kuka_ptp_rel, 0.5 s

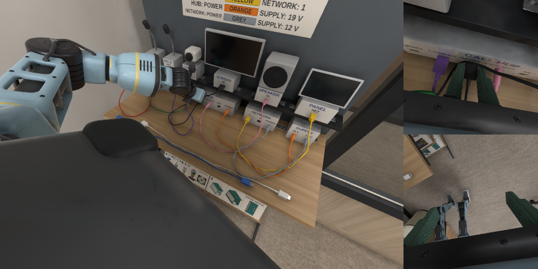R joints 153 56 -102 113 114 -98 56, 433 -276 306, 0 0 -100, 0 -100 0, 110. L joints 113 70 -107 97 50 -44 62, 594 481 41, 59 14 -79, 24 -97 1, 21. Torso joints 392. Base. Head 44 50. Camera 175 54 511, 46 45 -77, 70 -71 0

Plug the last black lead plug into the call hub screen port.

R: PTP_REL {A1 -0.03, A2 -0.05, A3 -0.01, A4 -0.06, A5 -0.01, A6 0.01, A7 -0.02}
L: PTP_REL {A1 -0.05, A2 -0.01, A3 0.04, A4 -0.16, A5 0.34, A6 0.24, A7 -0.21}
L: GRIP(36.0)
SET_base({forward -0.3, left -0.1, turn_left 0.05})
